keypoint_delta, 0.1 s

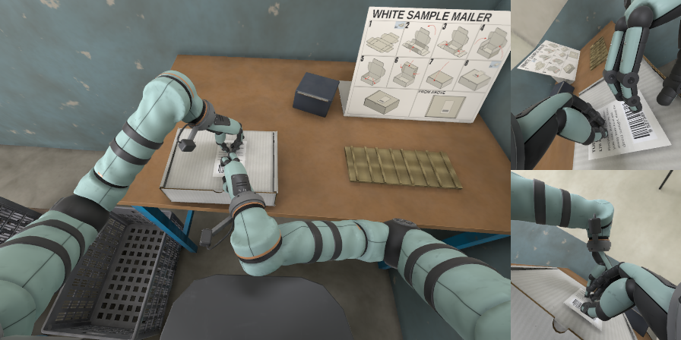R -70 419 255, -35 74 58, -1 -62 78, 21, tips 13 22 105, 17 56 106, 4 56 105. L -66 443 340, -4 100 -1, -93 -4 -36, 5, tips 13 -31 105, 18 -48 105, 3 -48 105. Base. Head 2 50. Camera 1335, 0 85 53, 100 0 0

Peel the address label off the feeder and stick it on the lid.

R503499500503504498502498505t500498500i500503500m500503500 L500505501493499497502500500t500500500i501496501m500498501 B500500500
